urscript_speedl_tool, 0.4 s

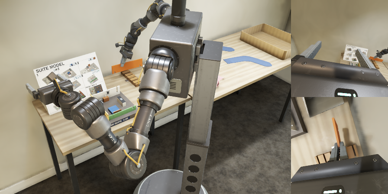R -168 1103 1867, -36 91 -19, -47 0 88, 5. L -373 616 914, -65 7 76, 76 6 65, 110. Base. Camera 2022, 0 60 80, 100 -1 0

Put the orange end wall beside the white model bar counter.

speedl(in_tool([0.072, -0.117, -0.023, -0.27, 0.01, 0.64]), a=5) # right
rq_move(255) # right
speedl(in_tool([0.000, 0.000, 0.000, 0.00, 0.00, 0.00]), a=5) # left
rq_move(0) # left
set_base([0.000, 0.000, 0.000])
